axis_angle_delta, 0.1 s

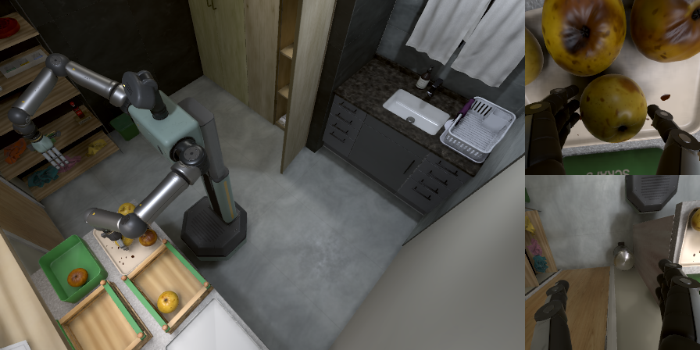R 505 -454 1212, 0 0 -100, 0 100 0, 126, tips 0 -75 145, 23 74 147, 0 74 147, -23 74 147. L 521 35 961, -1 -3 -100, 26 97 -3, 99, tips 0 61 145, 23 -56 147, 0 -56 146, -23 -58 147. Base. Camera 367 916 2427, -38 -37 -85, -70 71 0

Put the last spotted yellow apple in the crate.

right position: 0.0 0.0 0.0
left position: -0.1 0.0 -0.3; rotation: -0.39 -0.91 -0.10 0.1; gripper: 9.2; thumb: 0.0 -0.3 0.0; index: 0.0 0.5 0.0; middle: 0.0 0.5 0.0; ring: 0.0 0.4 0.0
